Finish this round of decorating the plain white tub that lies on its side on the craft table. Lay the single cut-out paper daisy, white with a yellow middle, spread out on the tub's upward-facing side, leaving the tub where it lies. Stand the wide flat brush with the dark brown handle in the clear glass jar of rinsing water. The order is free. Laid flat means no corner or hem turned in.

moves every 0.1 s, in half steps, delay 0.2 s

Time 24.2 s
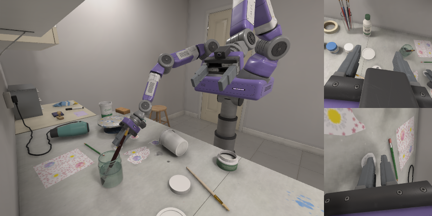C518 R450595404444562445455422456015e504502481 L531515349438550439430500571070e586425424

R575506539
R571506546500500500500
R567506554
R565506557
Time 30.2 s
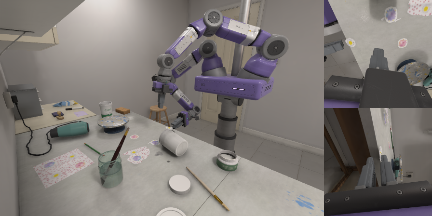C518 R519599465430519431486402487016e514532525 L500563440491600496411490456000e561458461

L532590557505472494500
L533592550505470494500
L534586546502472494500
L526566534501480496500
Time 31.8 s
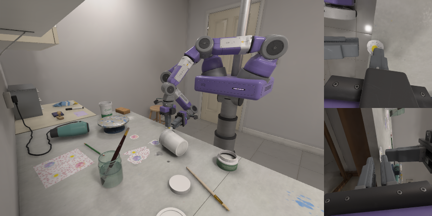C518 R518599466442519421489402484016e510526524 L510597458500600500429500430000e559483470

R493500508500462500500 L500506503
R493500508500464500500 L505502504
R496500505500474500500 L506504505
R497502503500484500500 L506504505
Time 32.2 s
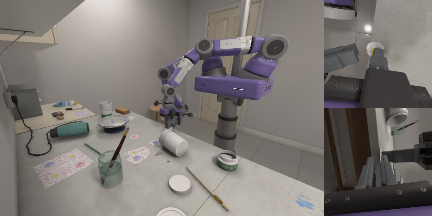C518 R517599467467519408494402482016e505519521 L510599459500600500429500430000e559484470

R499500502500492500500 L508502507501500498500
L506504505
hold
L504502501
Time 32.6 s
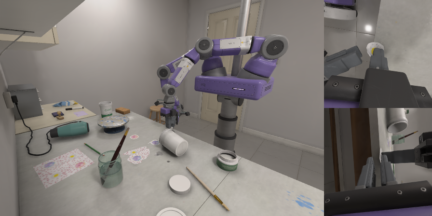C518 R516599468474519405495402482016e504518520 L511599460500600500429500430000e560484471

hold
hold
R498500496499500502500
R497500492
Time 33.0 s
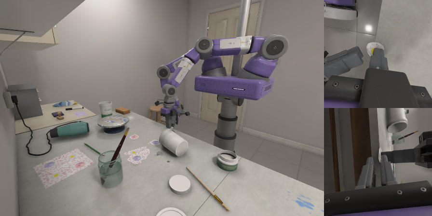C518 R516599468474519405495402482016e504518520 L512599460500600500429500430000e560483471

R496500486496500502500
R496500483493500502500
R496500486
R496502489497500500500
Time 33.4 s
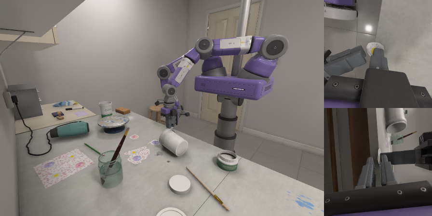C518 R516599465474516405496401485016e505519519 L512599460500600500429500430000e560483471

R497500495497500500500
R500500497
R500500500
R500500500500500500497
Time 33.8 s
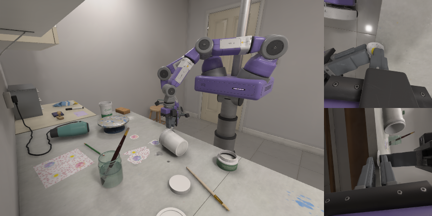C518 R515599463474514405497401487016e505520518 L512599460500600500429500430000e560483471

R500500500500500500496
hold
hold
R500500500500500500497
hold
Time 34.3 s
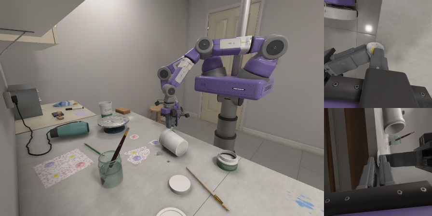C518 R515599463474514405497401487012e505520518 L512599460500600500429500430000e560483471

R500500500500500500497
hold
hold
hold
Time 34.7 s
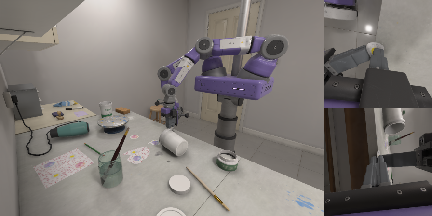C518 R515599463474514405497401487002e505520518 L512599460500600500429500430000e560483471

hold
R500500500500502500496
R502500501500506500500
R502500501500512500500
R500500503500516500509
R502500504500516500500
